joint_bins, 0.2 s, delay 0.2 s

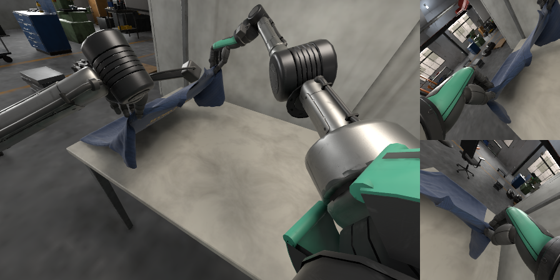R joints 101 35 -22 11 58 -79 -57, 674 -481 277, 12 6 -99, 88 45 13, 0, tips 22 48 122, 17 59 126, 5 39 120, -13 47 122, -28 50 110. L joints 87 6 -70 102 28 -97 69, 509 -121 274, 30 -4 -95, -94 14 -30, 0, tips 14 -42 125, 22 -53 126, 5 -51 127, -12 -47 122, -28 -49 109. Torso joints 242. Base. Head -35 35. Camera 128 -51 502, 59 -47 -65, -57 -82 7

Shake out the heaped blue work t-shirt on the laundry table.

128 128 128 128 128 128 128 0 128 128 128 128 128 128 128 128 128 128 128 128 128 128 128 128 128 128 128 128 128 128 2 128 128 128 128 128 128 128 128 128 128 128 128 128 128 128 128 96 113 128 128 128
